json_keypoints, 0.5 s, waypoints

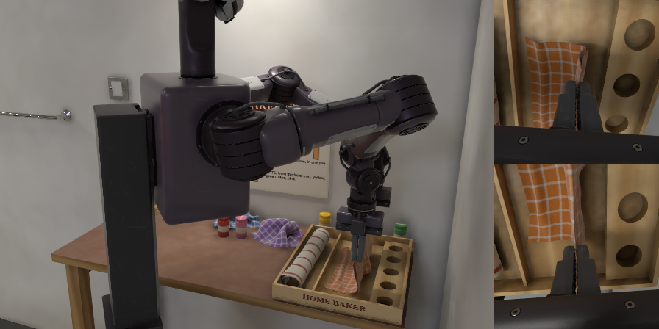R 454 -13 108, -1 0 -100, 76 -65 0, 2. L 587 141 108, 0 0 -100, 75 -66 0, 2. Base. Camera -180 -951 672, 32 90 -28, 94 -34 0
{"right": {"points": [455.0, -12.1, 228.0, 445.9, -5.4, 108.0, 462.7, -19.8, 108.0]}, "left": {"points": [587.5, 140.3, 228.1, 595.7, 133.3, 108.1, 579.0, 147.8, 108.1]}, "base": [0.0, 0.0, 0.000]}

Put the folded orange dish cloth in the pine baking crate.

{"right": {"points": [457.1, -16.1, 210.1, 455.3, -14.6, 89.6, 472.7, -29.6, 91.4]}, "left": {"points": [591.1, 137.5, 209.9, 606.9, 124.3, 91.1, 589.6, 139.3, 89.4]}, "base": [0.0, -0.1, 0.000]}
